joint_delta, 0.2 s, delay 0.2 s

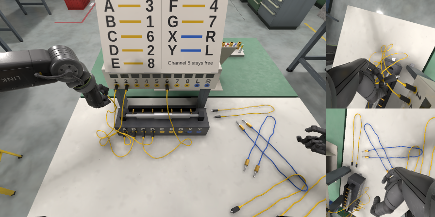R joints 31 106 -68 97 -23 55 -114, 358 -439 239, 36 92 -16, 1 -17 -99, 24, tips 13 14 90, 13 64 91, 5 37 62, -8 34 55, -18 33 50. L joints 106 58 -114 115 -89 62 31, 503 201 260, 67 -39 -63, 61 -21 77, 0, tips 13 -30 91, 16 -43 92, 6 -38 52, -9 -36 47, -18 -35 43. Torso joints 864. Base. Head 0 53. Camera 127 -1 676, 61 0 -80, 0 -100 0

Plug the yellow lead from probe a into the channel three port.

R500500500500500500500501t500499501m500500500r500500500l501500499 L486462509524436460379500t502492497i501507496r500500499l500501501 B500500500
